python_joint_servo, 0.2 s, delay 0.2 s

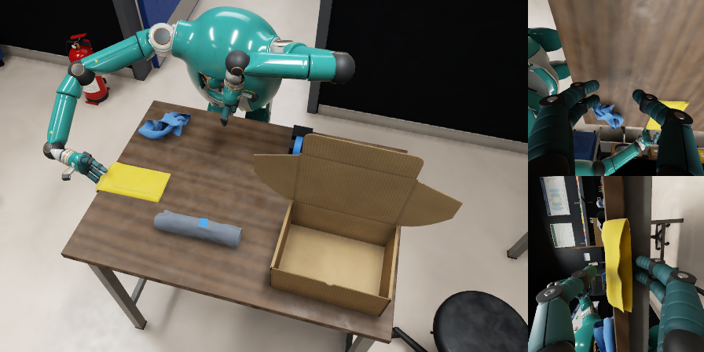R joints 83 74 -83 59 17 76 -121, 602 -280 -9, 22 97 -5, -1 -5 -100, 55, tips 0 -36 146, 12 36 147, -12 35 147. L joints 146 77 -84 122 -52 82 76, 378 107 173, -4 -20 -98, 100 -1 -4, 47, tips 0 32 146, 12 -31 147, -12 -31 147. Torso joints 351. Base. Camera 1321 470 1184, -58 -15 -80, -25 97 1
right.servo_j([1.446, 1.293, -1.448, 1.028, 0.304, 1.333, -2.112])
right.gripper.move(0.055)
right.move_thumb(0.000, -0.036, 0.146)
right.move_index(0.012, 0.036, 0.147)
right.move_middle(-0.012, 0.035, 0.147)
left.servo_j([2.554, 1.340, -1.461, 2.124, -0.912, 1.432, 1.321])
left.gripper.move(0.047)
left.move_thumb(0.000, 0.032, 0.146)
left.move_index(0.012, -0.031, 0.147)
left.move_middle(-0.012, -0.031, 0.147)
torso.move(0.351)
base.move(0.000, 0.000, 0.000)

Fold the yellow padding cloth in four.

right.servo_j([1.452, 1.308, -1.444, 1.043, 0.301, 1.329, -2.101])
right.move_thumb(0.000, -0.037, 0.146)
left.move_thumb(0.000, 0.033, 0.146)
left.move_middle(-0.012, -0.032, 0.147)
